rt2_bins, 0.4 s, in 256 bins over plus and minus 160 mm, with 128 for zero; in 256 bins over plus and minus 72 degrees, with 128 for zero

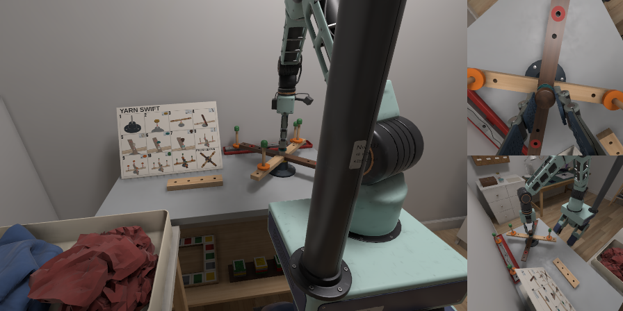R 516 -14 137, 0 0 -100, -93 36 0, 33. Base. Camera -299 287 487, 89 -11 -44, -14 -99 -3

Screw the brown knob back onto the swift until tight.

0 128 128 128 129 128 86 219 128 128 128
